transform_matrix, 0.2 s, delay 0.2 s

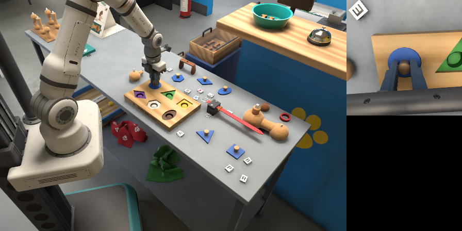R 433 298 50, 0 0 -100, 58 -81 0, 19. Base. Camera 297 -693 814, 16 69 -70, 98 -22 0
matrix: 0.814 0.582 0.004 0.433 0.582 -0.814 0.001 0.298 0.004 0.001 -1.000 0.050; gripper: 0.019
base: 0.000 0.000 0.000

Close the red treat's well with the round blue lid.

matrix: 0.814 0.581 0.004 0.433 0.581 -0.814 0.001 0.298 0.003 0.001 -1.000 0.050; gripper: 0.030
